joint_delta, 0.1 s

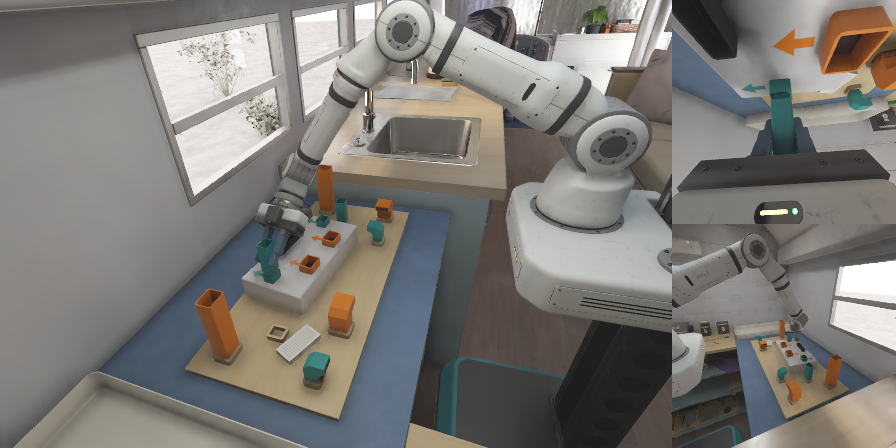R joints -2 58 89 -106 -52 44, 681 195 134, 13 76 -63, -99 17 1, 27. Torso joints 611. Camera 315 735 628, 28 -79 -55, -95 -30 -6

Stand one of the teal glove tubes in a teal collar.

R498513495506503493494
